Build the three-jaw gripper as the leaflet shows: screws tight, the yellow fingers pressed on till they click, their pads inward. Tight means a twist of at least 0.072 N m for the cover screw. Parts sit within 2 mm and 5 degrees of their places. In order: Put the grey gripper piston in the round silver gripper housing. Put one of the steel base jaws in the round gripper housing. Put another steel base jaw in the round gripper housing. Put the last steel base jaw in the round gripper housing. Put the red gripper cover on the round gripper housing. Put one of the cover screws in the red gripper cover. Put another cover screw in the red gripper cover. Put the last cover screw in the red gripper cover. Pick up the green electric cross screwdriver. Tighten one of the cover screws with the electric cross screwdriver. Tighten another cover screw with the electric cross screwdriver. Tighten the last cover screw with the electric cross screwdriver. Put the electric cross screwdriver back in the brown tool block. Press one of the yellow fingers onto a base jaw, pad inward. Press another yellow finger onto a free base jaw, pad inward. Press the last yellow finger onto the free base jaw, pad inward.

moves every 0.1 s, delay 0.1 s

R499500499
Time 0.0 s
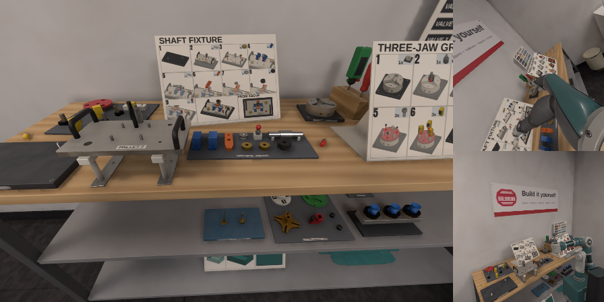C536 R492481308502514599600504497096t515488623i521606624m504606625r487607622l472604602e542478241 E514536

R499499499
R499496499e500496500
R499493499e500492500
R499489499e500489500
R499486499e500486500
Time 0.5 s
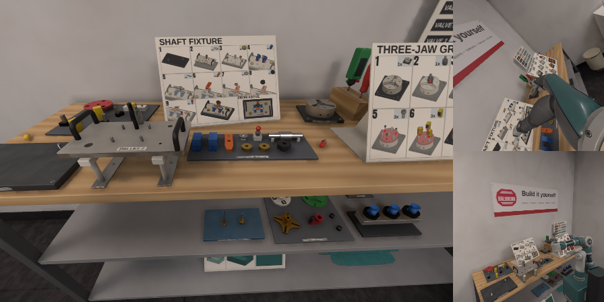C536 R492481308502514599600504497096t515488623i521606624m504606625r487607622l472604602e542478241 E514536

R499482499e500482500
R499479499e500479500
R499476499e500478500
R499474499e500478499
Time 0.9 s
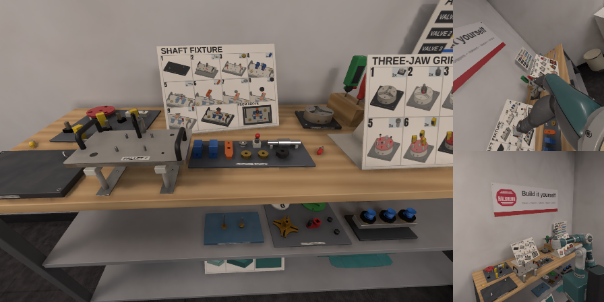C536 R492481308502514599600504497096t515488623i521606624m504606625r487607622l472604602e542476241 E514536

R499475499e500479499
R499477499e500479500
R499479499e500479500
R499479499e500479500
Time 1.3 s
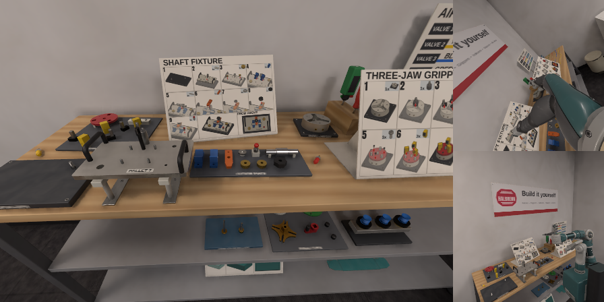C536 R492480308502514599600504497096t515488623i521606624m504606625r487607622l472604602e542476241 E514536

R499479499e500479500
R499480499e500479500
R499479499e500479500
R499479499e500479500
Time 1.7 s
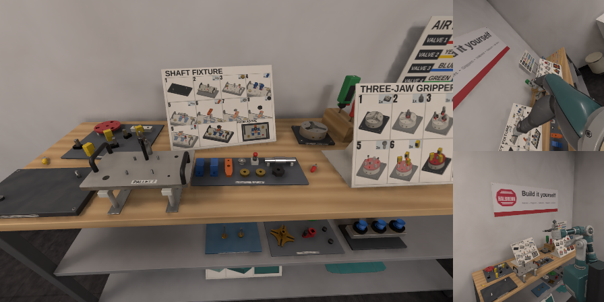C536 R492480308502514599600504497096t515488623i521606624m504606625r487607622l472604602e542476241 E514536

R499478499e500479500
R499479499e500479500
R499480499e500479500
R498480499e500479500
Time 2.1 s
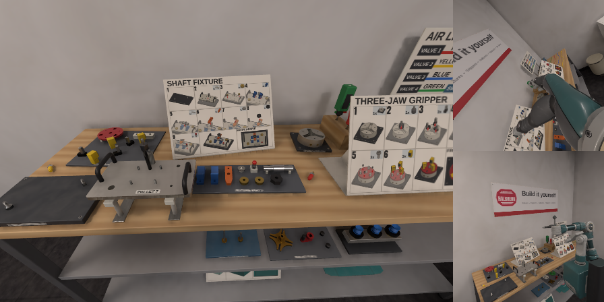C536 R492480308502514599600504497096t515488623i521606624m504606625r487607622l472604602e542478241 E514536

R498478499e500479500
R499478499e500479500
R499479499e500479500
R499480499e500479500
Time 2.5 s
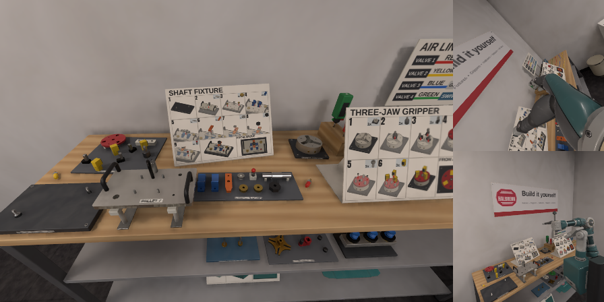C536 R492480308502514599600504497096t515488623i521606624m504606625r487607622l472604602e542478241 E514536

R499479499e500479500
R499479499e500479500
R499479499e500479500
R499478499e500479500
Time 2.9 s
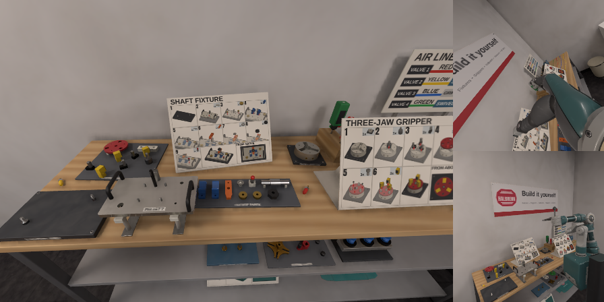C536 R492480309502514599600504497096t515488623i521606624m504606625r487607622l472604602e542478241 E514536

R499479499e500479500
R499479499e500479500
R499480499e500479500
R499480499e500479500
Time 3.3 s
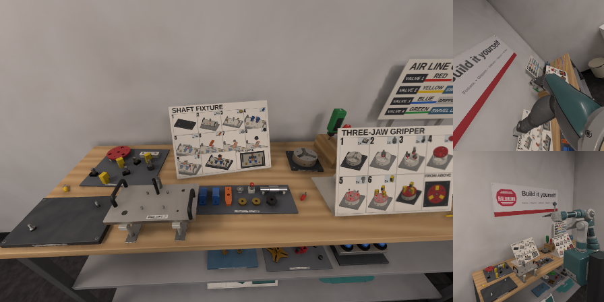C536 R492480309502514599600504497096t515488623i521606624m504606625r487607622l472604602e542478241 E514536

R498480498e500479500
R498478498e500479500
R499479499e500479500
R499479499e500479500
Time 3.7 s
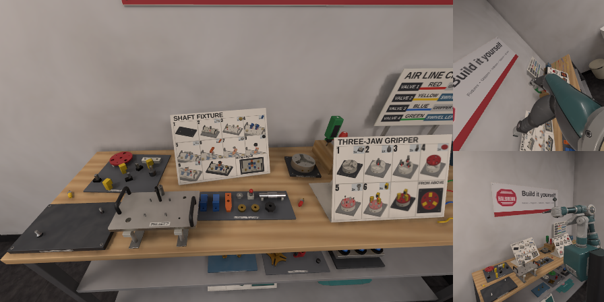C536 R492480308502514599600504497096t515488623i521606624m504606625r487607622l472604602e542478241 E514536

R499478499e500479500
R499478499e500479500
R499480499e500479500
R499480499e500479500
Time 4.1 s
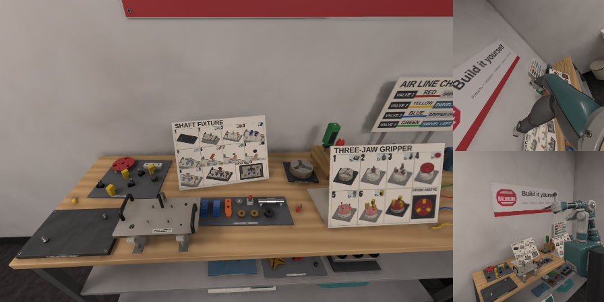C536 R492480308502514599600504497096t515488623i521606624m504606625r487607622l472604602e542478241 E514536

R498481499e500479501
R498483499e500479501
R499487499e500482501
R499491499e501488501
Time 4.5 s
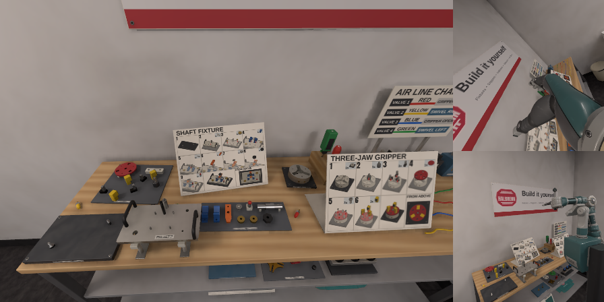C536 R492481309502514599600504497096t515488623i521606624m504606625r487607622l472604602e542478241 E514536

R499494499e500495500
Re500499500
hold
hold
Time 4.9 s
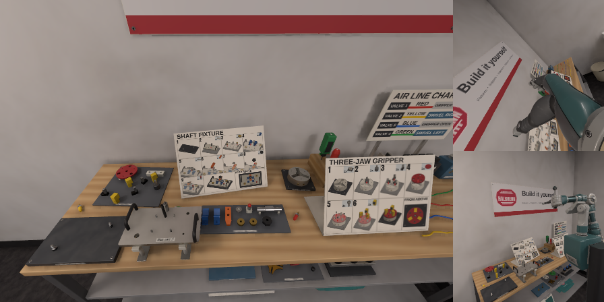C536 R492481309502514599600504497096t515488623i521606624m504606625r487607622l472604602e542478241 E514536

hold
Rr500497501
Ri501500500m501500500r500476499l501488505
Ri502500500m502500500r501442481l504457504
Rr502439455l507437481
Ri502500500r503460449l506448456
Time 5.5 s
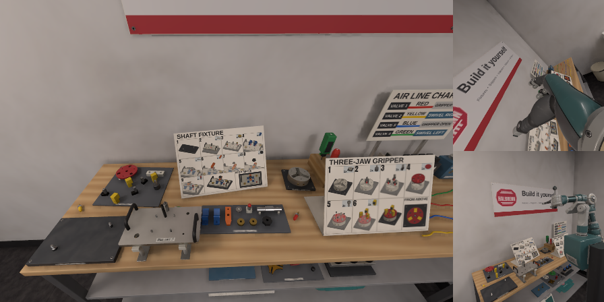C536 R492481309502514599600504497096t515488623i522605624m505606625r487565614l474577609e542478241 E514536

Rl503476456
Rl501497476
Rl500502493
Rr500500496l500501496
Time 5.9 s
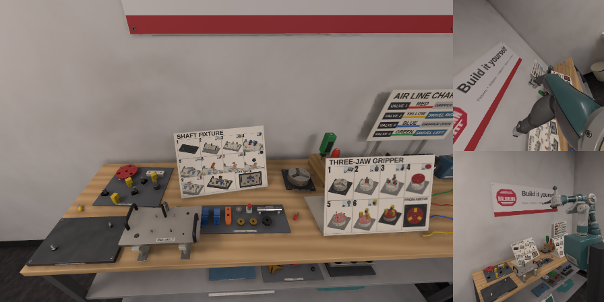C536 R492481309502514599600504497096t515488623i524605624m506606625r490540570l479539563e542478241 E514536

R498501500500499501500r500501497l500501497
R496503503500498502500
R494506507499495504500r500500499
R491510512499493507500
R489513515499491510500
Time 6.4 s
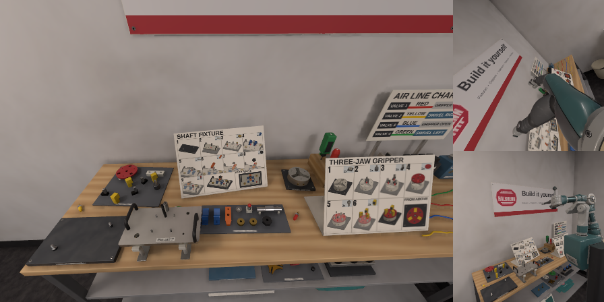C536 R490483311496515599600508502096t515488623i524605624m506606625r490540566l479540560e544479244 E514536

R486516518498489513500e509505516
R483518519497487516500e511507519
R480521520496486520500e513510523
R477524520494485523500e514513526
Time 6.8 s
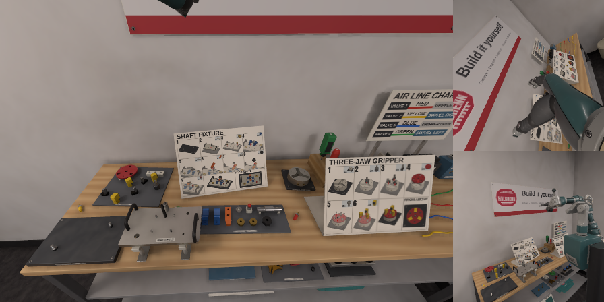C536 R485490318480515597595525515096t515488623i524605624m506606625r490540566l479540560e547481250 E514536

R474526519493485526500e515515528
R471527516491485530500e517518531
R469526513489484533500e519522532
R468525509487485537500e520526533
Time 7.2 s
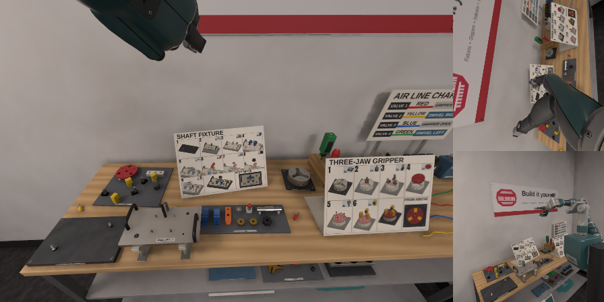C536 R473500326455512589574561529096t515488623i524605624m506606625r490540566l479540560e553487262 E514536

R468523506484486540500e521530534
R468519502481486542500e522535534
R470514499478487544500e522539533
R474509496474488546500e522543532
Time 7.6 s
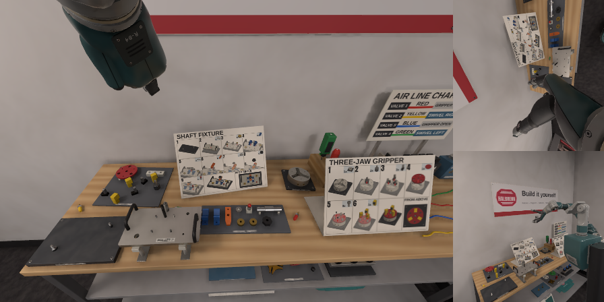C536 R459510329435498576522595521096t515488623i524605624m506606625r490540566l479540560e561499275 E514536

R478503494471488547500e522547530
R484497493469489548500e522550527
R490492493466489547500e520551523
R495489495464487545500e517548518
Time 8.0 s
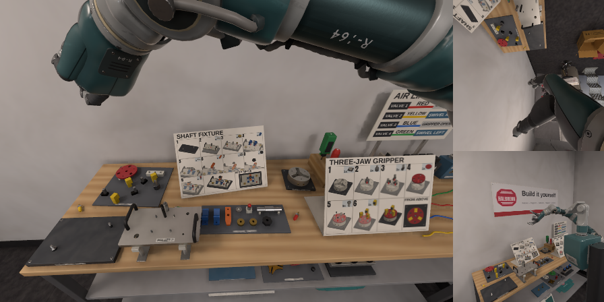C536 R450511327431481570456587479096t515488623i524605624m506606625r490540566l479540560e569517287 E514536

R499486500462487542500e514543513
R503483508461489541500e509536510
R508482519462492539500e508530507
R515484531463496537500e506525505
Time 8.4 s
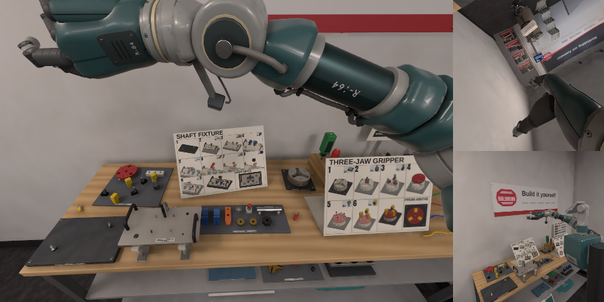C536 R449504327433478571426523437096t515488623i524605624m506606625r490540566l479540560e575533292 E514536

R523487543464501536500e505526505
R530494553464506536500e504527505
R536504559464509535500e503524504
R541516564464512533500e503523503
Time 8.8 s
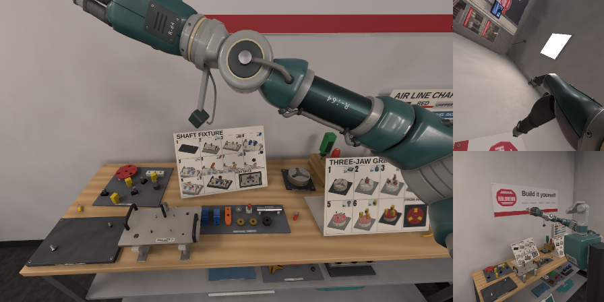C536 R460499345443485581434450444096t515488623i524605624m506606625r490540566l479540560e577543294 E514536

R545528565465515530500e503521502
R547540563465518527500e503518501
R549551558465520525500
R549560550466521522500
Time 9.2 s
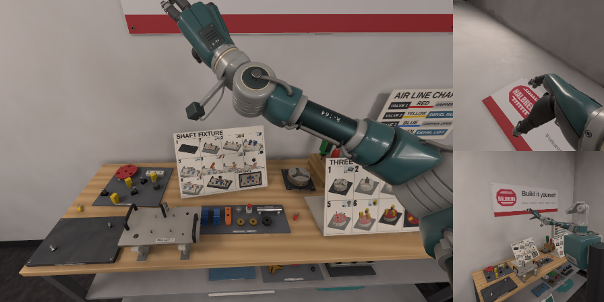C536 R479511372463510592461408494096t515488623i524605624m506606625r490540566l479540560e579551294 E514536

R547567541467521519500e502515500
R544571531468520516500e502514499
R540573521469519513500e502514500
R537571512470519510500e502511499
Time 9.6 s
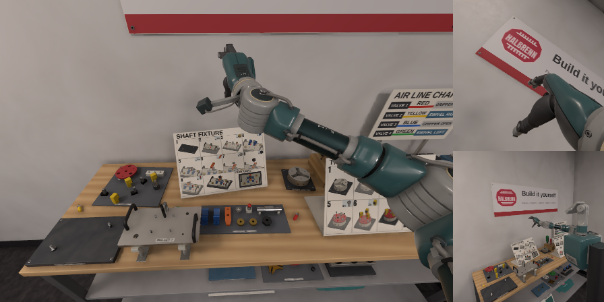C536 R500540390481546587495411546096t515488623i524605624m506606625r490540566l479540560e580558294 E514536

R533567504472517508500e500510500
R528562498475516507500e501511499
R524556493477514505500e501510499
R520549490480512504500e501508499
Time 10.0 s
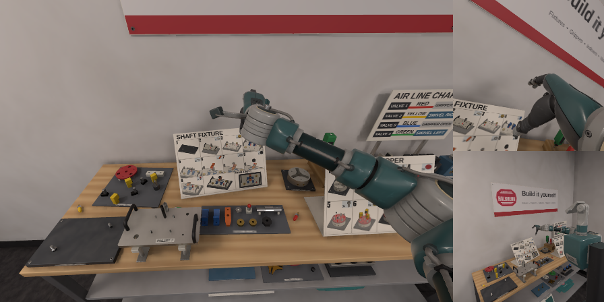C536 R516570392492575565521437575096t515488623i524605624m506606625r490540566l479540560e581564293 E514536

R515541489482510503500e499507500
R512533489485508502500e499506500
R508526490488506501500e498504501
R506519491491505501500e501503499
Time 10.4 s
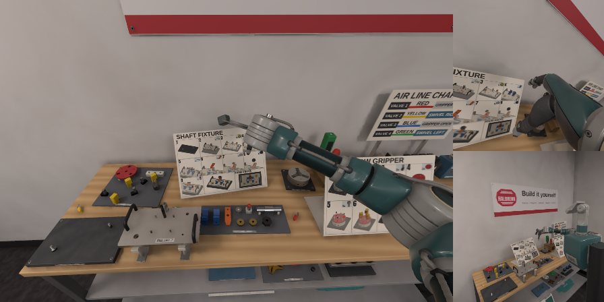C536 R523589388496590544536460584096t515488623i524605624m506606625r490540566l479540560e582567293 E514536

R503511494495503501500
hold
hold
R498499499
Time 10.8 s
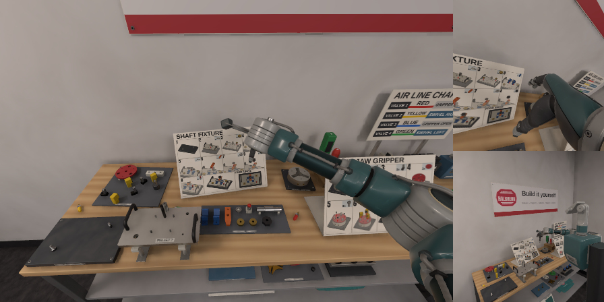C536 R526595385496593537541468586096t515488623i524605624m506606625r490540566l479540560e582568293 E514536

hold
hold
R497499498
hold
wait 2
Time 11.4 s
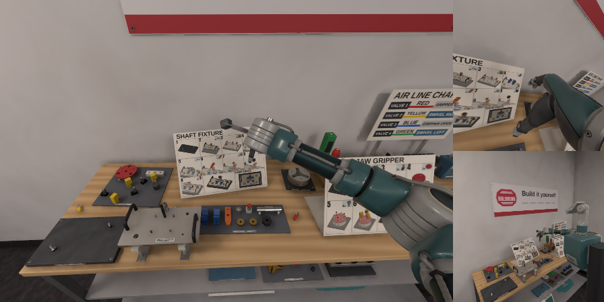C536 R525595385496593537540468586096t515488623i524605624m506606625r490540566l479540560e582568293 E514536

E491503
E467511
E435522
E406531
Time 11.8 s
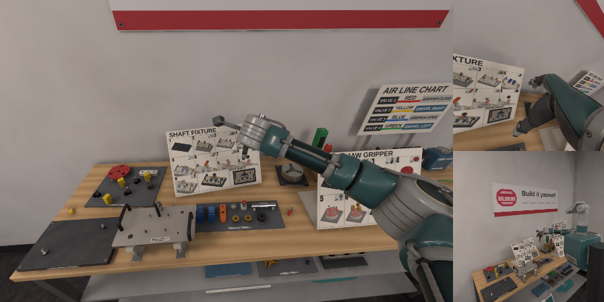C537 R515594386494593536534468588096t515488623i524605624m506606625r490540566l479540560e577567298 E510537

E392535
E399533
R499499498 E427524
hold
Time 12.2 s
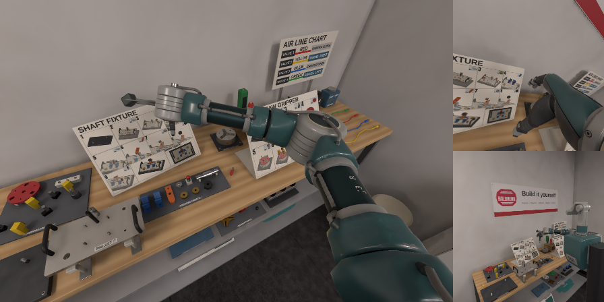C545 R448591380480593531495468595096t515488623i524605624m506606625r490540566l479540560e541564326 E485545

R499499498500500499500
hold
hold
hold
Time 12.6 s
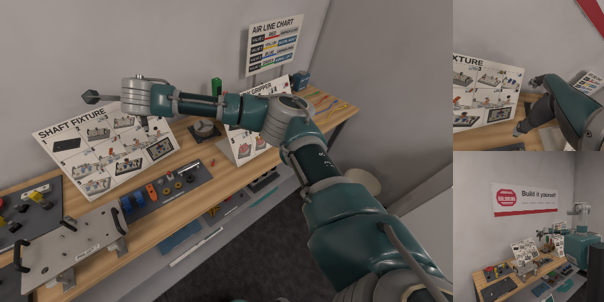C547 R434590375478593528486468594096t515488623i524605624m506606625r490540566l479540560e532563330 E480547

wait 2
B502501504
B506504515
B512509530
B518514544
B523518556
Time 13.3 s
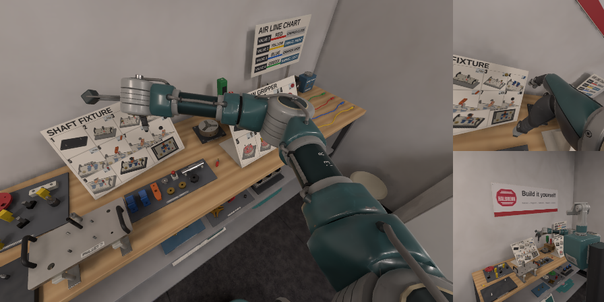C547 R433590375477593529486468594096t515488623i524605624m506606625r490540566l479540560e530564330 E480547

B526521566
B529523572
B530524575
B529523574
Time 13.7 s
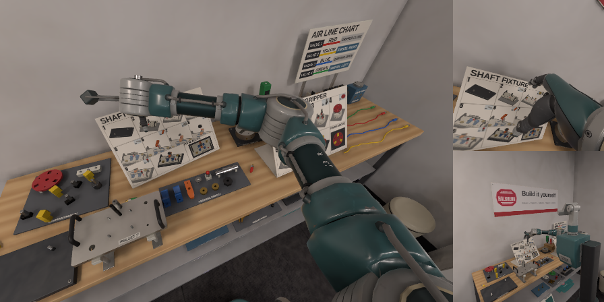C547 R433591375478593528486468594096t515488623i524605624m506606625r490540566l479540560e531563329 E480547

B527522571
B525520564
B521517554
B516513542
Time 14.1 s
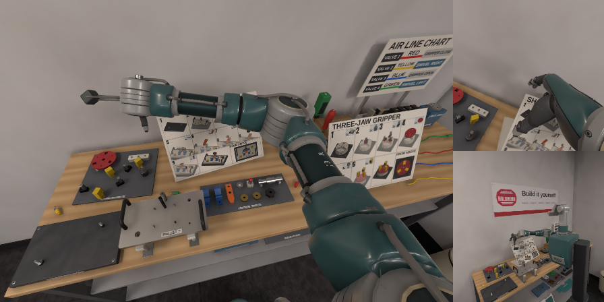C547 R434590374478593528486468594096t515488623i524605624m506606625r490540566l479540560e532563329 E480547

B511508528
B505504513
hold
hold
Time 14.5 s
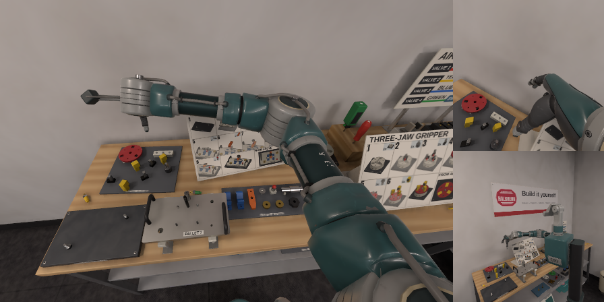C547 R435590374478593528486468594096t515488623i524605624m506606625r490540566l479540560e533563329 E480547

hold
hold
hold
hold
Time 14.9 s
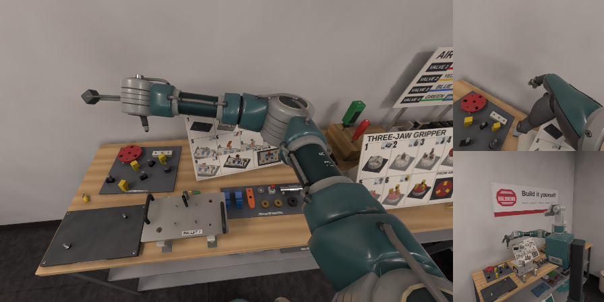C547 R434590375477593528486468594096t515488623i524605624m506606625r490540566l479540560e531563330 E480547

hold
hold
hold
hold
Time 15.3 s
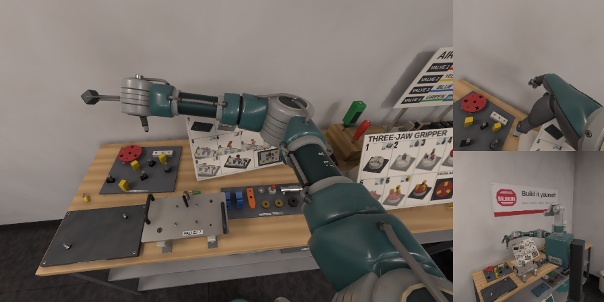C547 R434590375478593528486468594096t515488623i524605624m506606625r490540566l479540560e532563330 E480547

R499507498499500499500t500504501i500493501m500496500
R499516498498500498500t500510501i500487501m500490500
R499523498497500497500t500511501i500486501m500488500
R499528497497500497500t500512500i500488500m500488500
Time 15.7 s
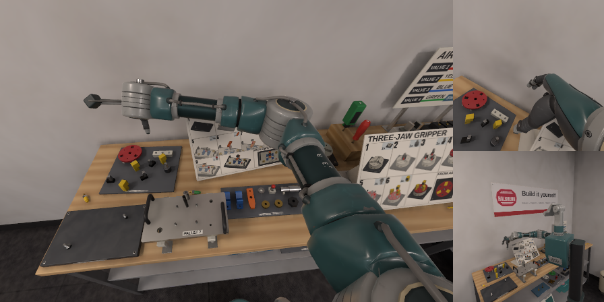C547 R434595374479594527485470594088t515494624i524595626m506600625r490540566l479540560e531565329 E480547

R499536497496500496500t500512500i500489500m500488500
R498542497495500495500t500513500i500489500m500488500e492514497
R498545497494500495500t500514500i500489500m500488500e490513497
R498546497494500495500t500512500i500488500m500488500
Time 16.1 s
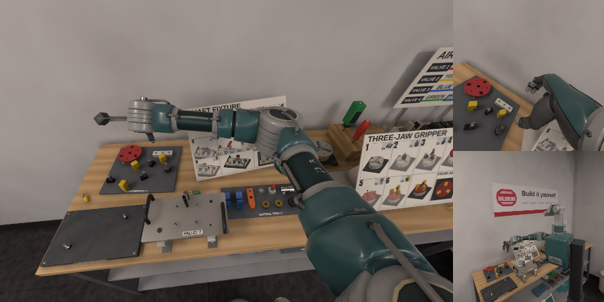C547 R434613373486597519483479596055t515511624i524580626m506583625r490540566l479540560e528572328 E480547

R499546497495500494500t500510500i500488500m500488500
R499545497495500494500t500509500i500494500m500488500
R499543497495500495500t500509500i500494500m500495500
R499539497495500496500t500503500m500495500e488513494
